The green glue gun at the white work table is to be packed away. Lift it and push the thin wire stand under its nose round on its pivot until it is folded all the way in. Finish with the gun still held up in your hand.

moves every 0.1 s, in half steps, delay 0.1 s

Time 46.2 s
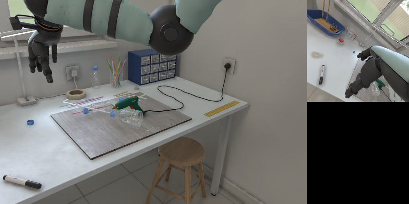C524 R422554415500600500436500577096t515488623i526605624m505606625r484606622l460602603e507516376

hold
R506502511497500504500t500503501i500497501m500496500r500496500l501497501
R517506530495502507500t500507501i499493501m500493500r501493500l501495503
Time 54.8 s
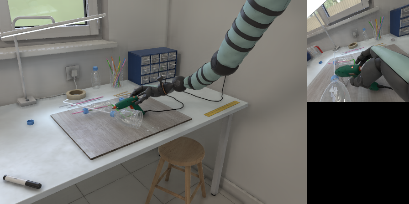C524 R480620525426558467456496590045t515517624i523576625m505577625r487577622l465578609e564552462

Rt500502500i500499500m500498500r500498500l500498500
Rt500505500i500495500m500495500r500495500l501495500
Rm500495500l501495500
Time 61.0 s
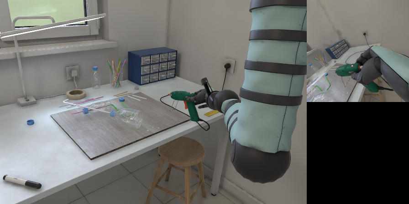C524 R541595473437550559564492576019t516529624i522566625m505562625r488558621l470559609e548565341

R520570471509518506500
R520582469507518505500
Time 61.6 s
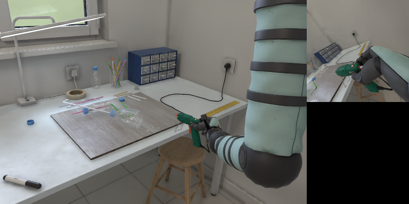C524 R546620465445541573576489564019t516529624i522566625m505561625r488558621l470559609e551564337

R497554504500500502500
R492540511502500502500
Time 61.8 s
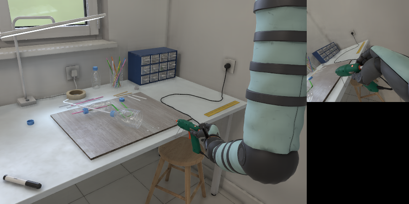C524 R546627465446541573577489563019t516529624i522565625m505561625r488558621l470559609e552565341

R489528514504500503500
R484520517505500505500
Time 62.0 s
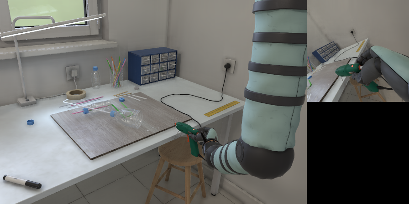C524 R545631466445539574577489563019t516529624i522565625m505561625r488558621l470559609e552566345

R481516523505500505500
R479512524505500505500
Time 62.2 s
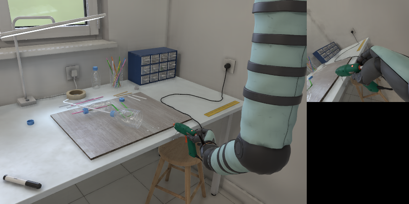C524 R544633468444537575577489563019t516529624i522565625m505561625r488558621l470559609e553567349

R479512524505500505500
R481512523507500505500
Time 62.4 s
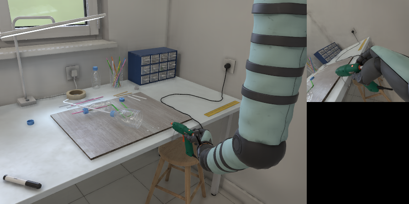C524 R541634471444534575577489563019t516529624i522565625m505561625r488558621l470559609e554567353

R483512523507500507500
R484516519505500507500
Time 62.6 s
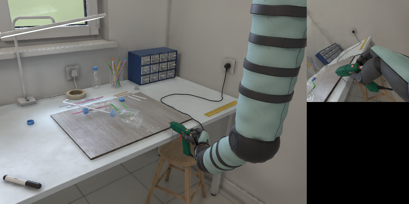C524 R539636474443531576577489562019t516529624i522565625m505561625r488558621l470559609e553568359

R487516516505500505500
R490516510506500503500
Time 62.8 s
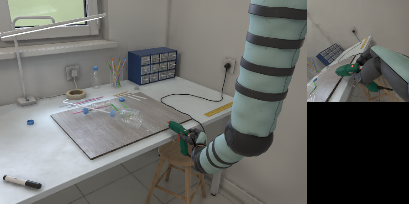C524 R538637476442528577578490562019t516529624i522565625m505561625r488558621l470559609e552568364

R495516507
R497516504502500502500
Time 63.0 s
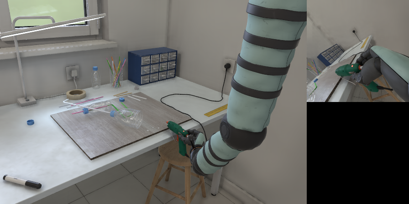C524 R537639477442525577578489562019t516529624i522565625m505561625r488558621l470559609e551568369

R500512502
R500506502
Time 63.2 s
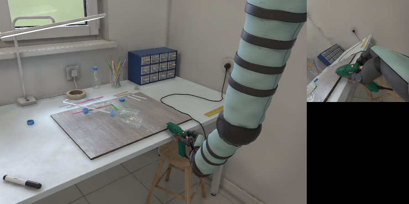C524 R537641477442525577578490562019t516529624i522565625m505561625r488558621l470559609e550567374

hold
hold
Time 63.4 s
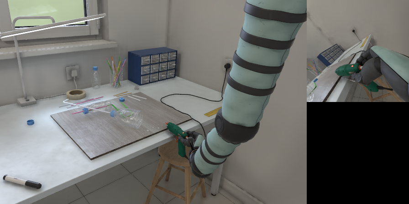C524 R536641477442525578578490562019t516529624i522565625m505561625r488558621l470559609e550567376

Rt503540481i498475490
hold
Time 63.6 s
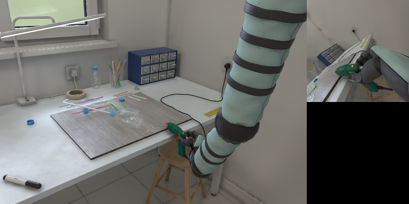C524 R536641477442525577578490562019t516529624i522565625m505561625r488558621l470559609e550567376

R498502500
hold
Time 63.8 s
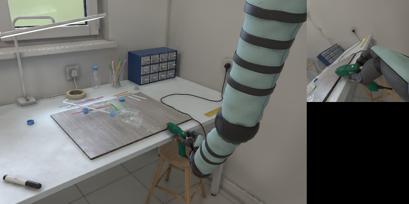C524 R537641477442525578578490562019t515529624i522565625m505562625r488559621l470559609e550567376

hold
hold
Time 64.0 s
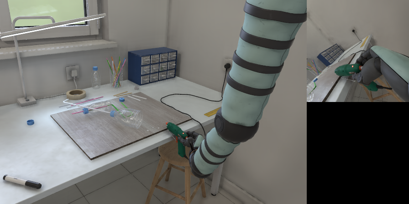C524 R536641477442525578578490562019t515529624i522565625m505562625r488559621l470559609e549567376

R503482496
R506460491
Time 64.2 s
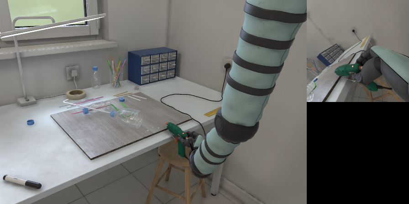C524 R536641477442525577578490562019t514529624i522565625m505562625r488559621l470559609e549567376

R509448487496500497500
R507438493495500495500
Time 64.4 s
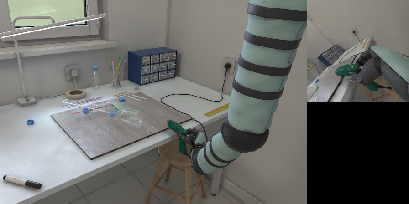C524 R537636476442525577578490562019t514529624i522565625m505562625r488559621l470559609e552568368

R507430495495500493500
R505420495491500492500
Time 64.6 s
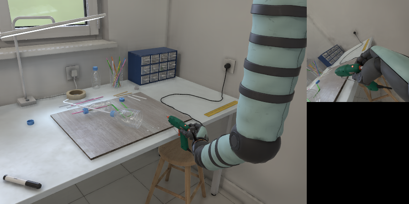C524 R538629475442529577578490562019t514529624i522565625m505562625r488559621l470559609e554568358

R503410496488500489500
R502400498488500487500t506539481r500495498
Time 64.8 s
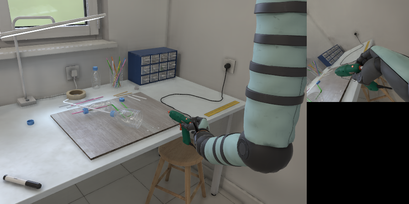C524 R538620474443534575577490563019t514529624i522565625m505562625r488559621l470559609e555567350

R502396498488500487500
R502400498486500487500
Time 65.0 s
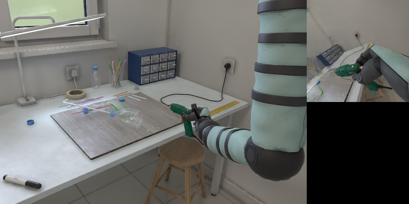C524 R539609474445541573577489563019t515529624i522565625m505562625r488559621l470559609e556566343

R502408498488500489500
R500424498489500492500
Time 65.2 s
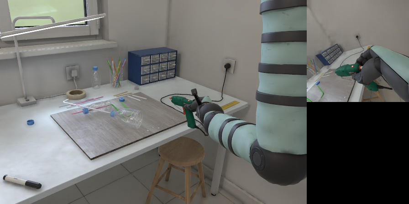C524 R539599474448548571576490564019t515529624i522565625m505562625r488559621l470559609e557565340

R500442498491500492500
R500468500
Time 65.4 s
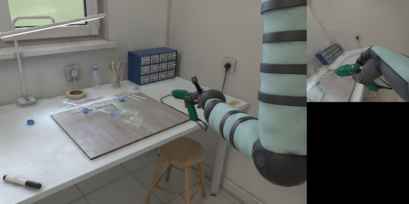C524 R539591473449552569576490564019t515529624i522565625m505562625r488559621l470559609e558564339

R500488500
hold
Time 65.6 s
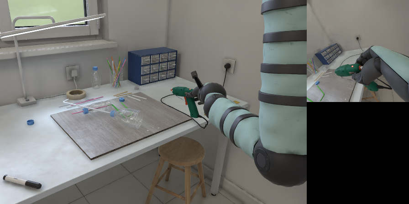C524 R539589473450554568576490564019t515529624i522565625m505562625r488559621l470559609e559564339

hold
hold
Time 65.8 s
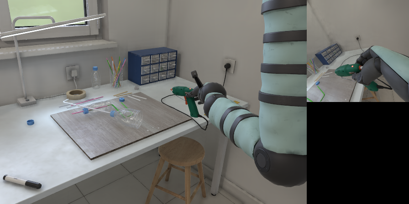C524 R539588473450553568576490564019t515529624i522565625m505562625r488559621l470559609e559564339

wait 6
Rr500496499
hold
hold
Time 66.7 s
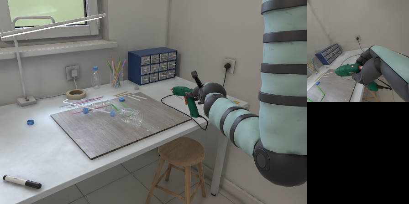C524 R539589473450553568576490564019t515529624i522565625m505562625r488559621l470559609e559564339

hold
hold
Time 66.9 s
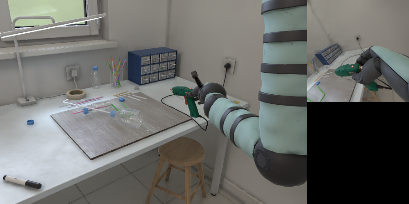C524 R539589473450553568576490564019t515529624i522565625m505562625r488559622l470559609e559564339

hold
hold
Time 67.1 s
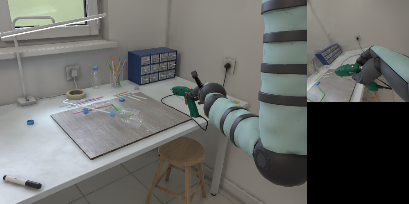C524 R539589473450553568576490564019t515529624i522565625m505562625r488559622l470559609e559564339

hold
hold
hold
hold
hold
hold
hold
hold
hold
hold
hold
hold
hold
hold
hold
hold
hold
hold
hold
hold
hold
hold
hold
hold
hold
hold
hold
hold
hold
hold
hold
Rt506539482i498475489m500486493
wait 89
Rt504539482i498474489
done
